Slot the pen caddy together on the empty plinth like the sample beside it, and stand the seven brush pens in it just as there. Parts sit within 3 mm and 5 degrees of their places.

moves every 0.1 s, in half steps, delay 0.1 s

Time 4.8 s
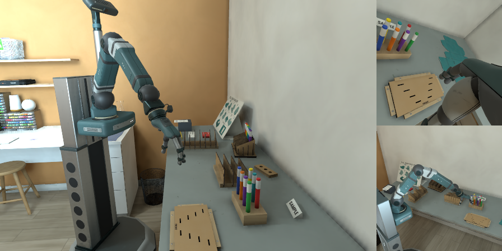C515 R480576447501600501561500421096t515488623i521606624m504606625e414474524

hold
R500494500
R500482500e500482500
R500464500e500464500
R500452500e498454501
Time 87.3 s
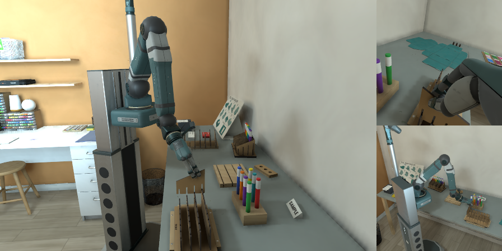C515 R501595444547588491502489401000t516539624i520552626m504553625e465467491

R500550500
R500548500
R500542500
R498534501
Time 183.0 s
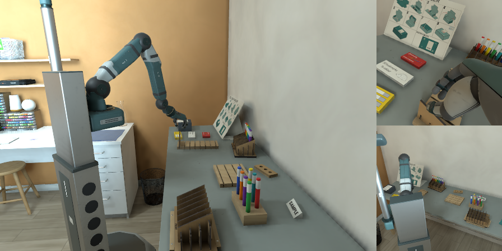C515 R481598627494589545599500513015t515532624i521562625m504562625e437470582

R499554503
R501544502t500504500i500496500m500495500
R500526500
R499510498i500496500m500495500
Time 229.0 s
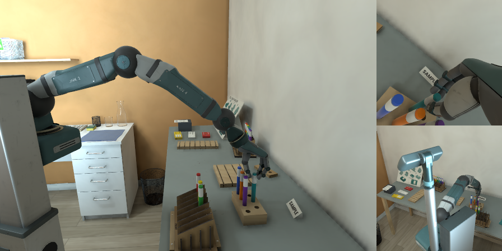C515 R553594442500600500600500496012t515532624i524559626m507561626e449495442

Rt500504500i500493500m500494500
Rt501500500i500497499m500499500
Rt501505498i499497498m499498498
Rt501510497i499496498m499497498
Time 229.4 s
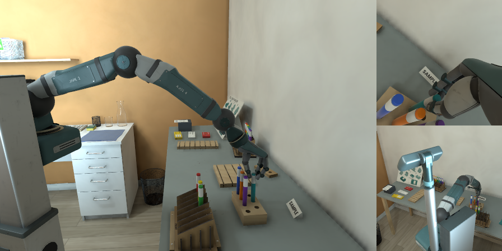C515 R552594442500600500600500496009t515532625i524555626m507558626e449495442

Rt501512496
Rt501508498
Rt501508498i498495498m500496498
R500496500
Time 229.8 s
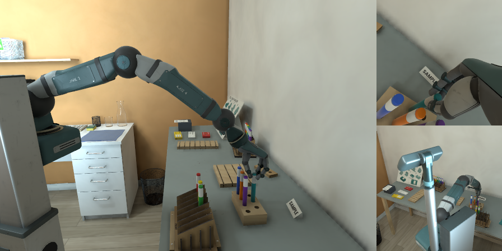C515 R552594442500600500600500496007t514534624i524555626m506558625e449495442

R500474500t502508498
R500444500
R498408501t502509497
R498382501
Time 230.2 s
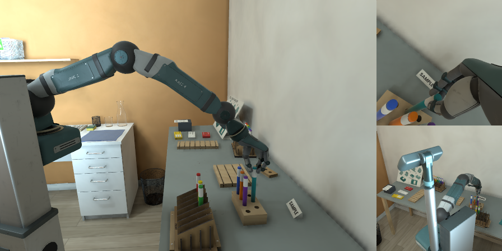C515 R553583442500600500600500496007t514534624i524555625m506557625e446488442

R498370501m500496498
R497366499t502510497i499494498m500495498
R483374486500502500500
R463388469500504500500t502511497
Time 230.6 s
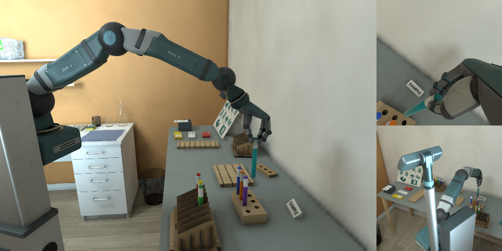C515 R551554441500600500600500496006t514534624i524555626m507557625e438474442

R432430448500508500500i498494498
R405472431500512500500
R391496425500516500500
R385500427500516500500
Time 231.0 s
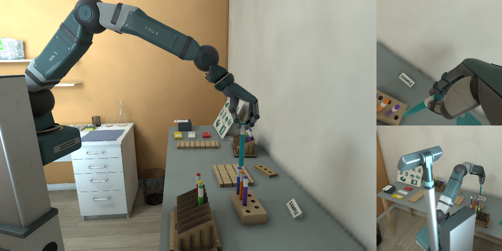C515 R532545427502600500599498487006t514535624i524555626m507557625e422458438

R381502432499516498500
R381508439499514498500
R401542451498512501500
R433578466501508502500
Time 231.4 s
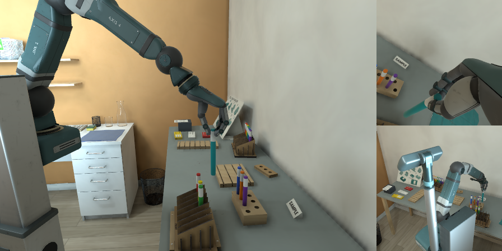C515 R508548415504600499597496477006t514535624i524555626m507557625e406448435

R467582481501506502500
R489564491
R497536497
hold
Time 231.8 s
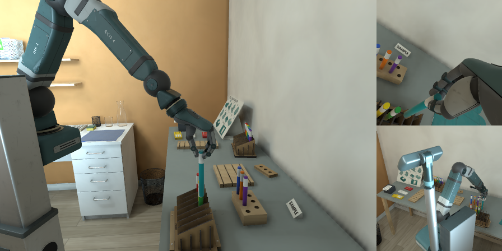C515 R504562413503600500597497474006t514535624i524555626m507557625e411450433

hold
R500500500
R500502500
R500522500
R500546500501502497500
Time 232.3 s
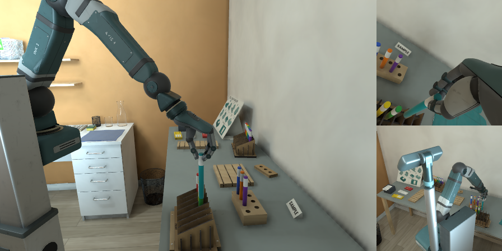C515 R504563413503600499597497474006t514535624i524555626m507557625e412451433

R500568500501504497500
R500580500
R500584500
R500580500
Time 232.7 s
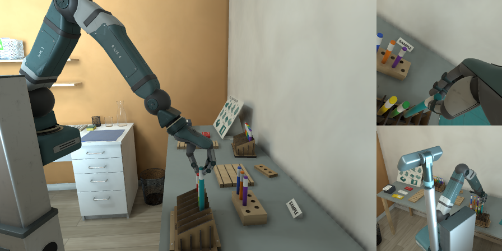C515 R504578413504600500596497473006t514535624i524555626m507557625e422459430

R498566501
R498548501
R500526500
R500512500
